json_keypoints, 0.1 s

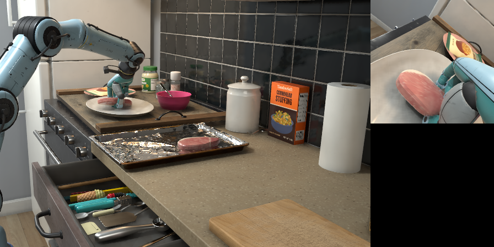R 818 466 25, 0 0 -100, -3 100 0, 3, tips 21 42 126, 22 70 129, 8 55 75, -11 49 68, -26 49 61. Camera 245 -1101 395, 48 84 -25, 87 -49 3
{"arm": {"points": [818.2, 466.2, 144.6, 818.6, 454.8, 24.6, 817.8, 477.9, 24.7], "thumb": [21.2, 41.6, 126.5], "index": [21.6, 70.4, 128.5], "middle": [7.5, 54.7, 74.8], "ring": [-11.4, 49.2, 68.0], "little": [-25.6, 48.7, 61.4]}}

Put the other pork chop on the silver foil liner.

{"arm": {"points": [818.5, 466.4, 160.4, 818.7, 456.4, 40.4, 818.0, 476.4, 40.4], "thumb": [20.9, 44.3, 126.0], "index": [21.4, 68.0, 128.1], "middle": [7.5, 52.7, 76.8], "ring": [-12.4, 51.2, 68.0], "little": [-25.6, 49.7, 61.4]}}
